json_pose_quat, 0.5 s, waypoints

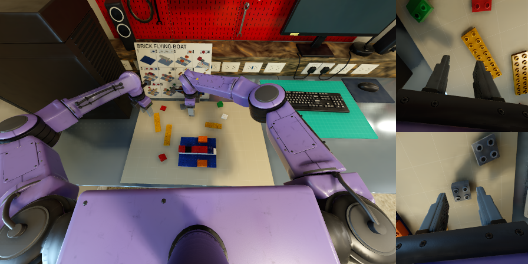R 576 26 60, 0 0 -100, 100 -8 0, 47. L 550 267 80, 0 0 -100, -55 -84 0, 40. Base. Head -1 63. Camera 113 -1 684, 45 -1 -89, -2 -100 0
{"right": {"position": [0.576, 0.026, 0.060], "rotation": [0.001, -0.734, -0.679, 0.000], "gripper": 0.047}, "left": {"position": [0.550, 0.267, 0.080], "rotation": [0.002, 0.958, -0.286, -0.001], "gripper": 0.040}, "base": [0.000, 0.000, 0.000], "head": [-0.022, 1.102]}

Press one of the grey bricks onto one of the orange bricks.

{"right": {"position": [0.575, 0.024, 0.043], "rotation": [0.001, -0.731, -0.682, 0.002]}, "left": {"rotation": [0.001, 0.958, -0.287, -0.001]}, "head": [-0.022, 1.100]}
